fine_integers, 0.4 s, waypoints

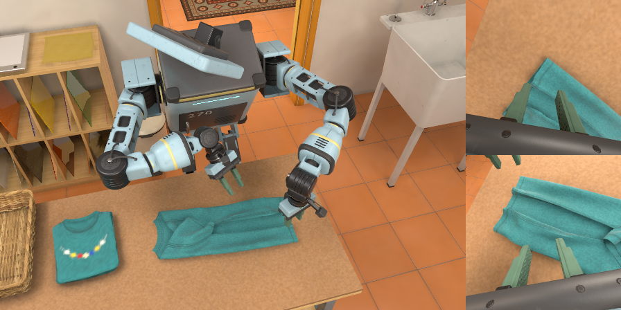R 429 2 913, 50 35 -80, 50 -86 -6, 39. L 594 155 895, -3 0 -100, 35 -94 -1, 39. Base. Camera 1260 -228 2048, -64 17 -75, 26 97 0
42881,182,91256,-26937,-7003,-8798,3851,59378,15452,89532,-30875,-5607,407,3871,0,0,0

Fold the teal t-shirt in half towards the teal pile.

44172,10746,89333,-29508,-1176,-8965,3851,59981,14579,86375,-31184,814,2560,3871,7,4,0
